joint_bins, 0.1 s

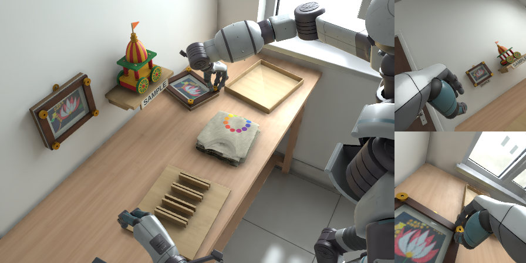R joints 97 39 -96 76 63 -104 149, 772 -360 54, 2 0 -100, -32 -95 0, 14, tips 22 41 152, 34 75 154, 9 75 154. L joints 123 113 -130 129 -81 -20 150, 534 472 247, 75 -15 -64, -63 13 -77, 24, tips 21 -35 153, 30 -80 155, 6 -80 155. Torso joints 489. Base. Camera 115 820 1112, 38 -60 -71, -85 -53 -1

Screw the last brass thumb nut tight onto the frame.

125 124 135 117 136 121 144 0 128 128 128 128 128 128 128 128 128 128 128 128 128 128 128 128 52 128 128 128 128 128 128 128 128 128 128 128 128 128
